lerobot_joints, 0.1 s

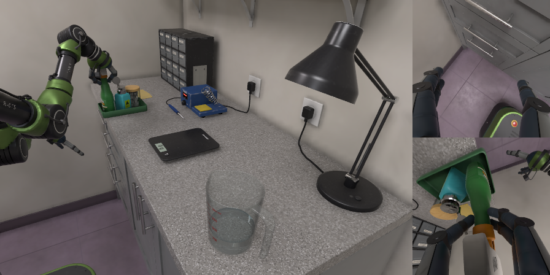R joints -63 46 84 -31 -89 -102, 447 404 1065, 12 54 -83, -97 24 2, 19, tips 0 -18 145, 12 19 147, -12 17 146. L joints 82 -10 101 47 -107 35, 256 533 701, 43 25 -87, 50 -86 0, 126, tips 0 75 145, 12 -74 147, -12 -74 147. Torso joints 557. Camera 296 -788 1397, 43 77 -47, 88 -47 2
{"right_j1.pos": -62.5, "right_j2.pos": 45.8, "right_j3.pos": 83.7, "right_j4.pos": -31.1, "right_j5.pos": -88.6, "right_j6.pos": -101.6, "right_grip.pos": 15, "right_thumb_x.pos": 0.0, "right_thumb_y.pos": -18.3, "right_thumb_z.pos": 144.8, "right_index_x.pos": 11.5, "right_index_y.pos": 18.7, "right_index_z.pos": 146.7, "right_middle_x.pos": -11.5, "right_middle_y.pos": 17.1, "right_middle_z.pos": 146.2, "left_j1.pos": 82.4, "left_j2.pos": -9.7, "left_j3.pos": 101.4, "left_j4.pos": 46.8, "left_j5.pos": -106.9, "left_j6.pos": 34.7, "left_grip.pos": 100, "left_thumb_x.pos": 0.0, "left_thumb_y.pos": 75.2, "left_thumb_z.pos": 145.4, "left_index_x.pos": 11.5, "left_index_y.pos": -74.1, "left_index_z.pos": 146.5, "left_middle_x.pos": -11.5, "left_middle_y.pos": -74.1, "left_middle_z.pos": 146.5, "t1.pos": 557.5}

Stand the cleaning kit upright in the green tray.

{"right_j1.pos": -62.5, "right_j2.pos": 45.7, "right_j3.pos": 83.8, "right_j4.pos": -31.1, "right_j5.pos": -88.5, "right_j6.pos": -101.5, "right_grip.pos": 5, "right_thumb_x.pos": 0.0, "right_thumb_y.pos": -19.4, "right_thumb_z.pos": 144.9, "right_index_x.pos": 11.5, "right_index_y.pos": 19.8, "right_index_z.pos": 146.7, "right_middle_x.pos": -11.5, "right_middle_y.pos": 18.1, "right_middle_z.pos": 146.3, "left_j1.pos": 82.4, "left_j2.pos": -9.7, "left_j3.pos": 101.3, "left_j4.pos": 46.8, "left_j5.pos": -106.9, "left_j6.pos": 34.6, "left_grip.pos": 100, "left_thumb_x.pos": 0.0, "left_thumb_y.pos": 75.2, "left_thumb_z.pos": 145.4, "left_index_x.pos": 11.5, "left_index_y.pos": -74.1, "left_index_z.pos": 146.5, "left_middle_x.pos": -11.5, "left_middle_y.pos": -74.1, "left_middle_z.pos": 146.5, "t1.pos": 557.6}
